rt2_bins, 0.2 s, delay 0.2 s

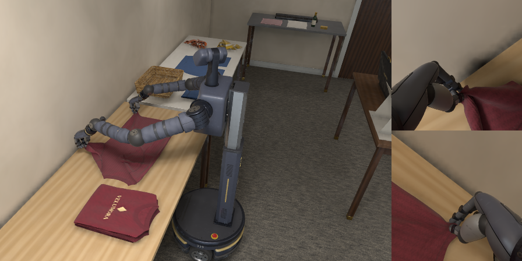R 656 -264 50, 5 0 -100, 100 -3 5, 0, tips 15 34 124, 21 49 125, 7 49 126, -12 47 121, -28 49 109. L 773 227 71, 9 -1 -100, -99 7 -9, 0, tips 15 -35 124, 21 -49 125, 4 -47 125, -13 -47 122, -28 -49 109. Base. Camera -228 1577 1254, 18 -81 -56, -97 -25 4

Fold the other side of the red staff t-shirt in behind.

0 128 128 128 128 128 128 255 128 128 128 128 128 128 128 128 128 128 128 128 128 128 128 130 129 141 127 123 122 255 128 128 128 128 128 128 128 128 128 128 128 128 128 128 128 128 128 128
